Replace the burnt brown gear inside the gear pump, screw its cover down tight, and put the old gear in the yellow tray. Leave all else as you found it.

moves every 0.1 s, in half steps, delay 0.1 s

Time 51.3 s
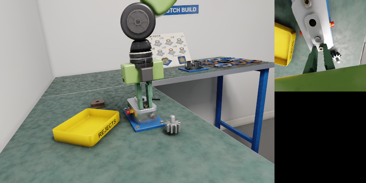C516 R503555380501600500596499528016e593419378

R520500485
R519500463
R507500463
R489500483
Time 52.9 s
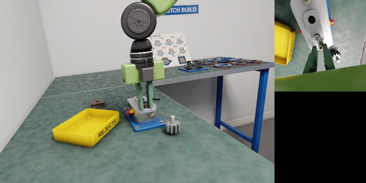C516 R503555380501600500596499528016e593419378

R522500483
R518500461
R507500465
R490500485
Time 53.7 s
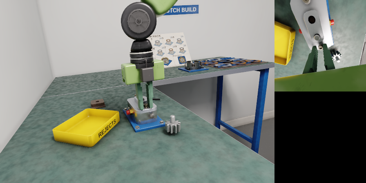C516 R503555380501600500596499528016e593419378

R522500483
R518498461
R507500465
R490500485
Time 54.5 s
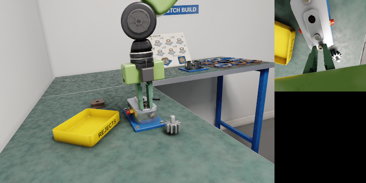C516 R503555380501600500596499528016e593419378

R522498483
R518500461
R505500467500500500500
R486500488
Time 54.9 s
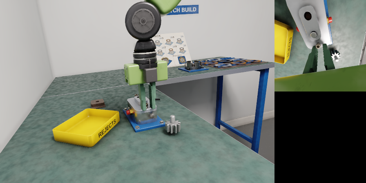C516 R505555374500600500596500528016e594418375

R476502518
R485502537
R496500539
R513500516
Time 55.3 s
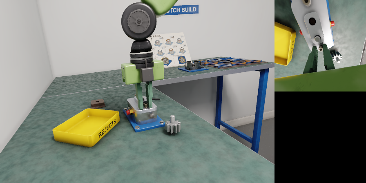C516 R503556380500600500596500528016e593419378

R524498482
R518500461
R505500467
R486500488
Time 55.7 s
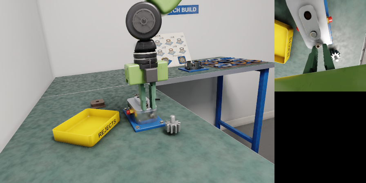C516 R505555374499600500596501528016e594418375

R478502513
R484500531
R493494533
R500492516
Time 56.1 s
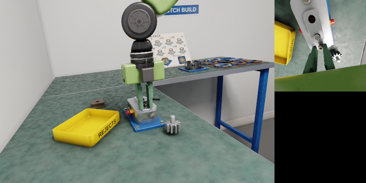C516 R503555379501600500596500528016e593419377

R505492503
hold
hold
hold
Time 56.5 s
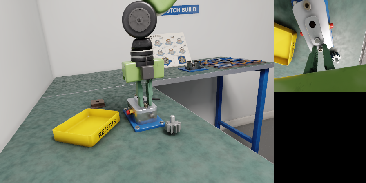C516 R503554379500600500596500528016e593418378

hold
hold
R500500500500500500526
hold
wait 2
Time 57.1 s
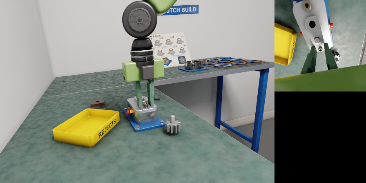C516 R503554379500600500596500528037e594418377

hold
hold
R496500517
R487500546
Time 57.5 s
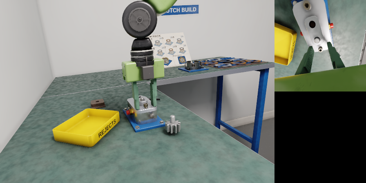C516 R503554380500600500596500528042e593418378

R482500557
R484500545
R494500525
R498500510
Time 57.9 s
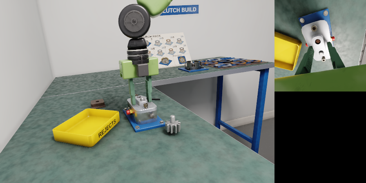C516 R500554390500600500596500528042e592420384

hold
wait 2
R500500500500500500460
R500500500500500500460
R500500500500500500460
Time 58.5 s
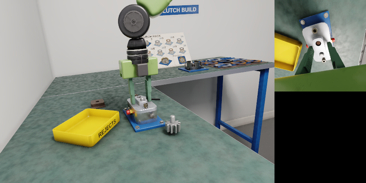C516 R500554390500600500596500528039e592420384

R500500500500500500466
hold
hold
R500496500
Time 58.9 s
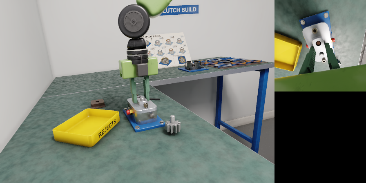C516 R500554390500600500596500528029e592420384

R500486500
R500482500
R500488500
R500494500
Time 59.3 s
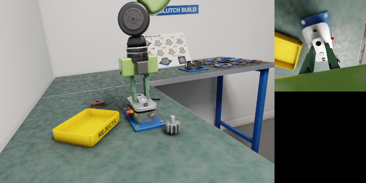C516 R500552390500600500596500528029e593419384

hold
hold
hold
hold
R500476500
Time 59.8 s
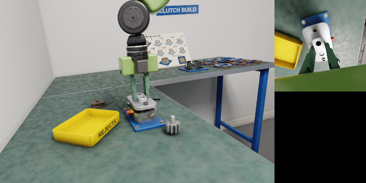C516 R500552390500600500596500528029e593419384

R500458500
R501452496
R498464486
R495478450
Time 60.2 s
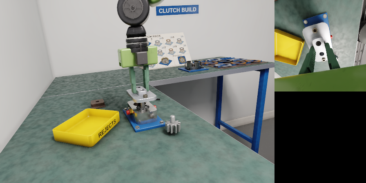C516 R500545390500600500596500528029e596416384

R493486414
R493494388
R492496378
R491498376
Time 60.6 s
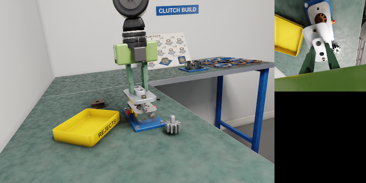C516 R499542371500600500596500528029e596416370

R493502384
R495510412
R495524442
R497554466
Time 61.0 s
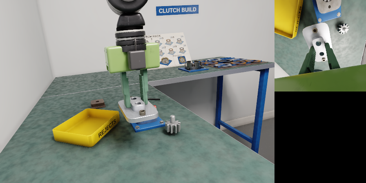C516 R497543348500600500596500528029e594419359

R499578480
R500586490
R500574498
R500548500
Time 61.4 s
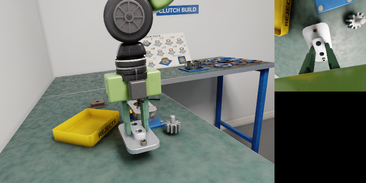C516 R497560345500600500596500528029e587427357

R500526502
R502506502
R500502500
hold
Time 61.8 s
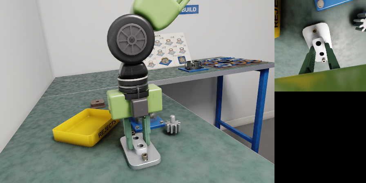C516 R497565345500600500596500528029e586429357

hold
R500500500500500500510
R500500500500500500506
hold
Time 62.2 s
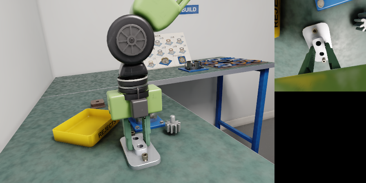C516 R497565345500600500596500528040e586429357

hold
R500496500
R500472500
R501444504
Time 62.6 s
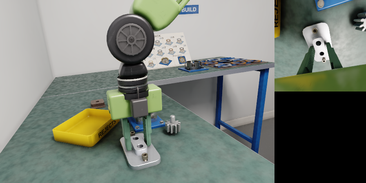C516 R497564345500600500596500528036e586429357

R502426512
R502426524
R502446540
R503466558
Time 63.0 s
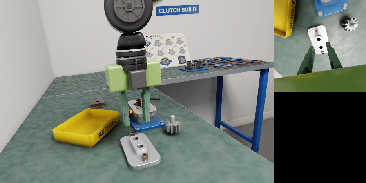C516 R497548350500600500596500528036e593420361

R501486591
R504494621
R506500635
R506502633
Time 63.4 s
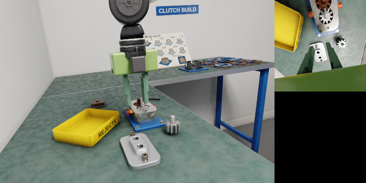C516 R498546373500600500596500528036e594418374

R504506619
R503514601
R503532560
R501546522
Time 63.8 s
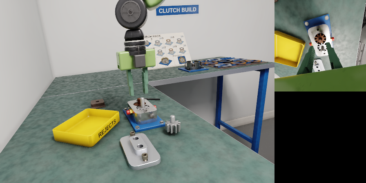C516 R499550394500600499596500528036e593420386

R498544502
R500530500
R500514500
hold
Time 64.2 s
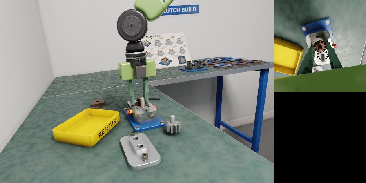C516 R499557395500600500596500528036e590423387

hold
hold
R500500500500500500464
hold
hold
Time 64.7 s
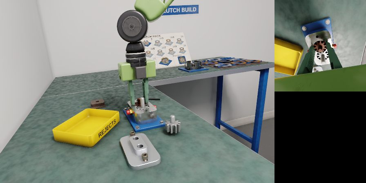C516 R499557395500600500596500528026e590423387

hold
hold
hold
R500486500
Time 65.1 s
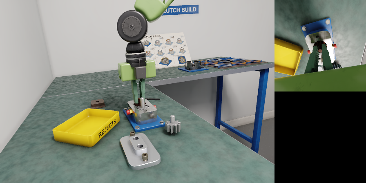C516 R499557395500600500596500528012e590423387

R500460500
R500436500
R498424498
R487434494
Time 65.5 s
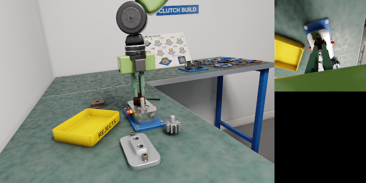C516 R499547395500600500596500528012e595418386

R470450486
R435474471
R396490453
R378500443
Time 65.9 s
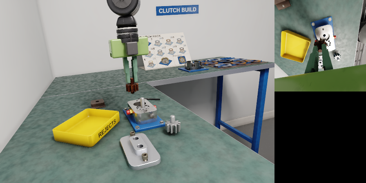C516 R489538390500600500596500528012e589424383

R385508447
R411516459
R441534472
R470558486
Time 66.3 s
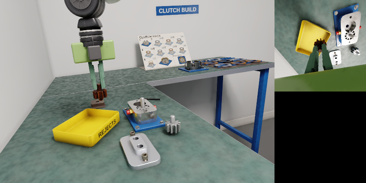C516 R468540381501600500596499528012e577439378

R487584496
R496586499
R500556500
R500522500
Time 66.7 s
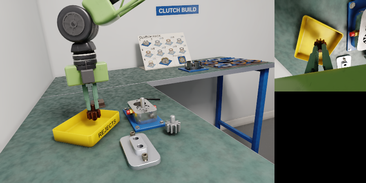C516 R464557378500600500596500528012e570449377

hold
hold
hold
hold
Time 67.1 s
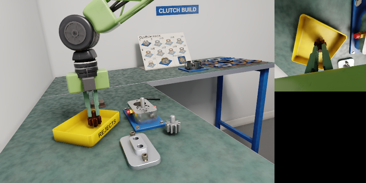C516 R464559378500600500596500528012e570450377

hold
R502500500500500500512
hold
R500500500
hold
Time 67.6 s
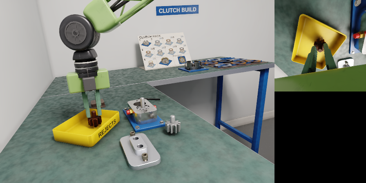C516 R464559378500600500596500528024e570449377

R500486500
R500458500
R506444499
R514454498
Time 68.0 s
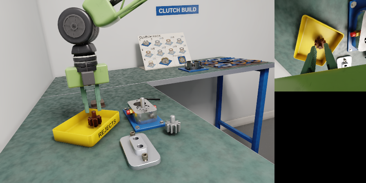C516 R464551378500600500596500528024e572446377

R541470490
R580478480
R613482473
R627492471
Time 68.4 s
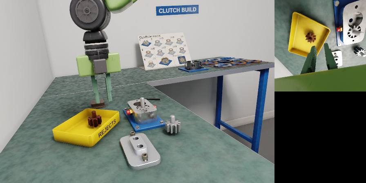C516 R480546375499600500596501528024e583430375

R631500468
R633500468
R625502469
R613506473
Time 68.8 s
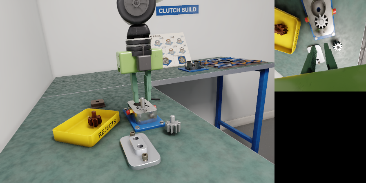C516 R508546368499600500596501528024e600412371

R584510479
R547512489
R518514495
hold
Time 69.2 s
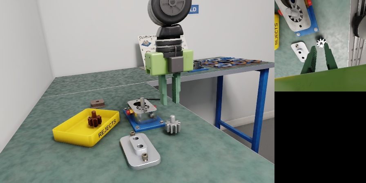C516 R520549365499600500596501528024e605407369

hold
hold
hold
R502518490
R505534481
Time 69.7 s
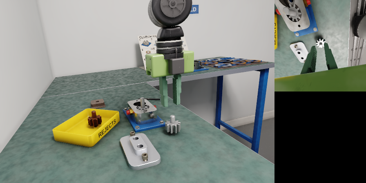C516 R520550364500600500596500528024e604408369

R504546485
R503544493
R500534498
R500520498
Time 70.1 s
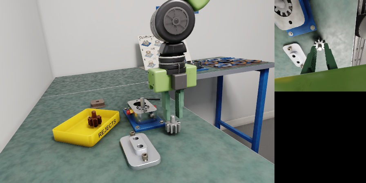C516 R521559362500600500596500528024e600412367

hold
R500504500
hold
hold
R500500500500500500476
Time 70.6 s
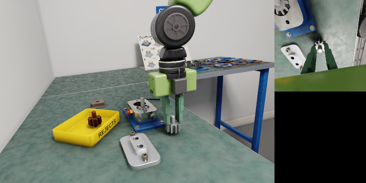C516 R521560362500600500596500528024e600412367

hold
hold
hold
hold
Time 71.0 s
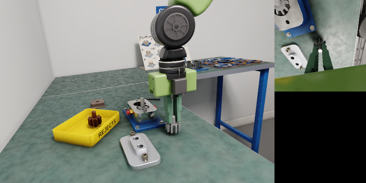C516 R521560362500600500596500528012e599412367

hold
R500484500
R500458500
R500430502
